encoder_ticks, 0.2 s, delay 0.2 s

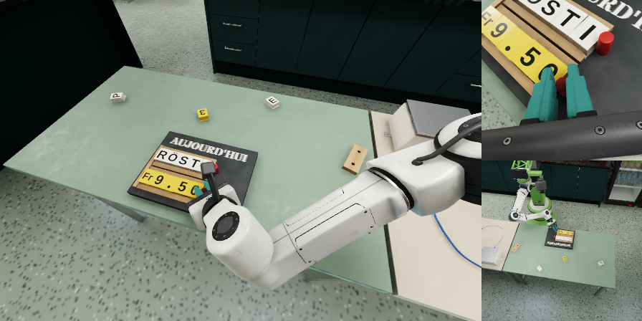R joints 17 83 -131 133 1 -70 -77, 682 336 62, 56 53 -64, 69 -72 0, 16. Torso joints 377. Base. Head 10 56. Camera 512 208 485, 54 10 -83, 18 -98 0
2237,2988,563,3556,2057,1251,1175,16,377,0,0,2048,2164,2690

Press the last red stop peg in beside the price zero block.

2237,2991,566,3558,2066,1253,1174,26,377,0,0,2048,2164,2690
